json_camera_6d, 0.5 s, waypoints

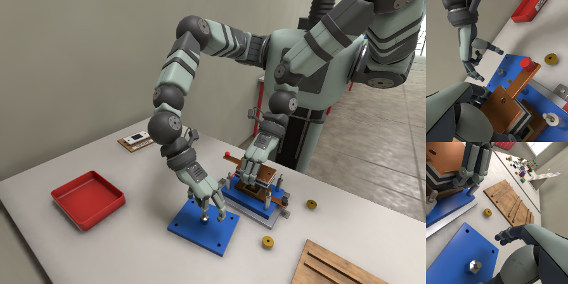R -19 148 481, -2 84 54, 79 35 -51, 80, tips 13 -7 104, 20 85 105, 5 87 105, -8 34 55. L 105 85 559, -2 84 54, 62 -41 66, 50, tips 13 -7 105, 18 -71 105, 3 -70 105, -10 -70 102. Base. Camera 1239, 2 -84 -54
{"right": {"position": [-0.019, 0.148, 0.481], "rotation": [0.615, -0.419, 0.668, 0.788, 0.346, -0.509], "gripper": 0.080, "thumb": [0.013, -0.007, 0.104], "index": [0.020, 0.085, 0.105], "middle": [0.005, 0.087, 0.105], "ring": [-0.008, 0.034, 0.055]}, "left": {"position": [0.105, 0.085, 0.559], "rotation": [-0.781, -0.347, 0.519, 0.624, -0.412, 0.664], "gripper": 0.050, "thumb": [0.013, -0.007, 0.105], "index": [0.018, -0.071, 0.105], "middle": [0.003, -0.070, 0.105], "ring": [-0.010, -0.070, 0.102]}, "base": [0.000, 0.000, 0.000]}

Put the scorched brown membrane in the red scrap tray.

{"right": {"position": [0.049, 0.090, 0.501], "rotation": [0.958, -0.139, 0.249, 0.285, 0.517, -0.807], "gripper": 0.070, "thumb": [0.012, -0.002, 0.104], "index": [0.020, 0.081, 0.106], "middle": [0.005, 0.080, 0.105], "ring": [-0.008, 0.033, 0.055]}, "left": {"position": [0.156, 0.076, 0.512], "rotation": [-0.781, -0.347, 0.519, 0.624, -0.411, 0.664], "gripper": 0.036, "thumb": [0.012, -0.031, 0.101], "index": [0.017, -0.057, 0.104], "middle": [0.003, -0.062, 0.103], "ring": [-0.011, -0.067, 0.102]}, "base": [0.000, 0.000, 0.000]}
